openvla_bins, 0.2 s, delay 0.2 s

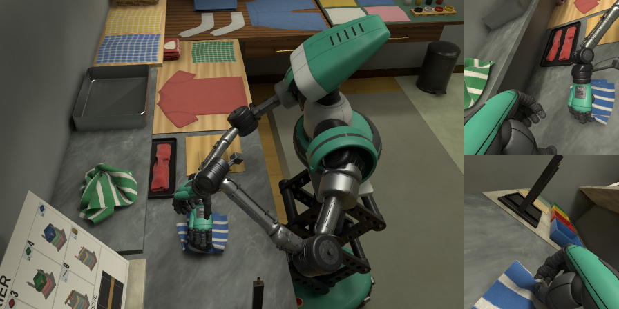R -83 303 1422, 2 91 41, 6 40 -91, 0, tips 14 43 123, 21 57 125, 4 57 124, -12 53 122, -27 55 109. L -93 156 1183, 9 80 60, 74 35 -57, 45, tips 15 -17 124, 21 -77 125, 4 -77 125, -13 -77 122, -28 -79 110. Base. Camera 1210, 0 -75 -66

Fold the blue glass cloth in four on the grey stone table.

128 128 128 128 128 128 0 128 128 128 128 128 128 128 128 128 128 128 128 128 128 128 128 128 128 128 128 128 120 128 128 128 128 128 128 128 128 128 128 128 128 128 128 128 128 128 128
